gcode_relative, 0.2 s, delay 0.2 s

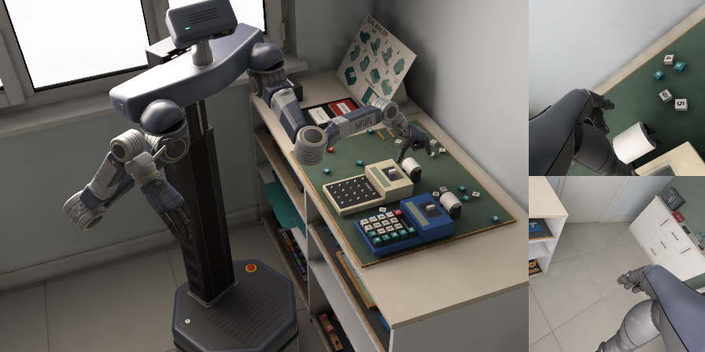R 276 -365 320, 1 0 -100, 100 1 1, 96, tips 15 -12 123, 21 106 124, 4 106 125, -13 107 122, -28 104 102. L 474 484 120, 0 0 -100, -48 -88 0, 70, tips 15 11 124, 16 -105 124, 6 -44 82, -10 -40 66, -21 -39 59. Base. Camera 1314 -1035 1406, -56 55 -62, 73 68 -7

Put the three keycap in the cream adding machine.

T2 G91 G1 X-0.5 Y0.8 Z-0.1 A0.0 B0.0 C0.3 S60.1
T2 M100 (thumb) 0.0 -11.7 0.5
T2 M100 (index) -0.7 8.5 0.8
T2 M100 (middle) -0.3 -0.6 -1.9
